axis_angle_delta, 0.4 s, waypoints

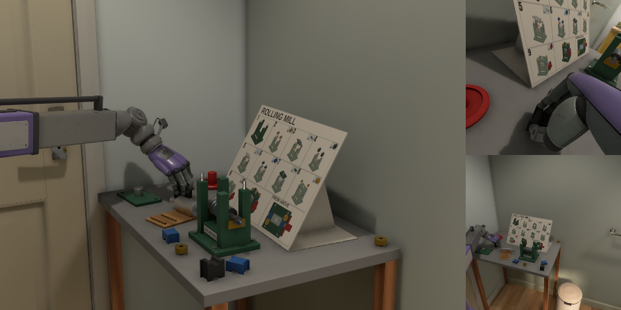R 760 356 37, 34 16 -93, 44 -90 0, 24, tips 16 26 122, 21 65 123, 3 65 122, -13 64 120, -28 61 108. Base. Camera 265 -1267 555, 36 90 -25, 93 -37 -1

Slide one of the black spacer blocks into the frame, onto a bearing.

position: 0.0 -0.5 2.1; rotation: -0.11 0.14 -0.98 0.5; gripper: 0.9; thumb: 0.2 2.4 -1.0; index: 0.0 -1.6 -0.4; middle: 0.0 -0.6 -0.3; ring: 0.0 -0.4 -0.1; little: 0.0 0.0 0.0
base: 0.0 0.0 0.0
